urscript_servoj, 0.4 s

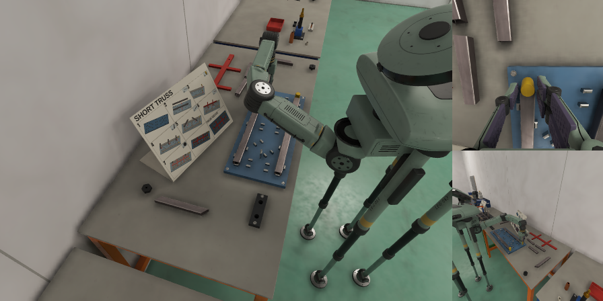R joints 27 106 89 80 74 93 1, 435 -542 57, 0 0 -100, -94 33 0, 33. Torso joints 574. Base. Camera 651 625 919, -1 -65 -76, -100 2 0
servoj([0.4790, 1.8498, 1.5561, 1.4046, 1.2982, 1.6278, 0.0166])
rq_move(185)
set_torso([0.574])
set_base([0.000, 0.000, 0.0000])

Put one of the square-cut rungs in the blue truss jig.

servoj([0.4986, 1.8847, 1.5338, 1.3410, 1.2713, 1.6736, 0.0398])
rq_move(160)
set_base([0.000, 0.000, -0.0001])
